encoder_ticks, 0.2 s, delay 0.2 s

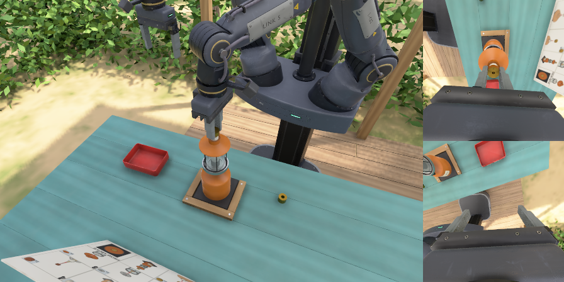R joints -11 6 -18 93 -18 80 -4, 401 -330 371, 0 0 -100, 0 -100 0, 110. L joints -45 54 -26 62 3 75 121, 532 -44 280, 0 0 -100, 100 10 0, 25. Torso joints 540. Base. Camera 894 230 710, -55 -43 -72, -59 81 -4
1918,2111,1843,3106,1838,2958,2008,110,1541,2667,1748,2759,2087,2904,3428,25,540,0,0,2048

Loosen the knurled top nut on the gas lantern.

1918,2111,1843,3106,1838,2958,2008,110,1512,2679,1687,2759,2137,2908,3681,0,540,0,0,2048
